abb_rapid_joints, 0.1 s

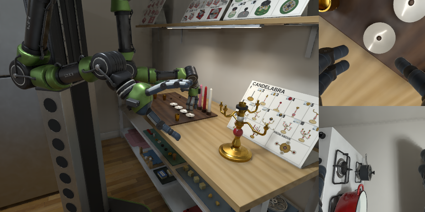R joints 10 -36 141 0 -63 0, 436 -285 343, 97 -18 -14, 14 -2 99, 126, tips 0 -75 146, 12 74 147, -12 74 147. L joints 22 -6 96 -32 -67 -122, 415 412 79, 0 -2 -100, 28 96 -2, 63, tips 0 41 145, 12 -40 146, -12 -39 146. Torso joints 816. Base. Camera 504 -754 535, -23 90 -36, 97 25 0
T_ROB_R: MoveAbsJ [10.0,-36.1,140.9,-0.4,-62.7,0.4], vmax, fine, tool0;
T_ROB_R: g_MoveTo 126.1;
T_ROB_R: Set_thumb [0.0,-74.9,145.6];
T_ROB_R: Set_index [11.5,73.7,146.7];
T_ROB_R: Set_middle [-11.5,73.7,146.7];
T_ROB_L: MoveAbsJ [22.2,-6.3,96.5,-31.9,-66.9,-121.6], vmax, fine, tool0;
T_ROB_L: g_MoveTo 63.3;
T_ROB_L: Set_thumb [0.0,40.9,145.3];
T_ROB_L: Set_index [11.5,-39.8,146.0];
T_ROB_L: Set_middle [-11.5,-39.2,146.1];
Set_torso [815.8];
Set_base [0.0,0.0,0.0];

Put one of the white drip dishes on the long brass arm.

T_ROB_R: Set_thumb [0.0,-74.8,145.6];
T_ROB_R: Set_index [11.5,73.6,146.8];
T_ROB_R: Set_middle [-11.5,73.6,146.8];
T_ROB_L: MoveAbsJ [25.6,-6.5,94.7,-32.7,-65.0,-120.7], vmax, fine, tool0;
T_ROB_L: g_MoveTo 63.8;
T_ROB_L: Set_thumb [0.0,41.1,145.3];
T_ROB_L: Set_index [11.5,-40.2,146.1];
T_ROB_L: Set_middle [-11.5,-39.5,146.1];
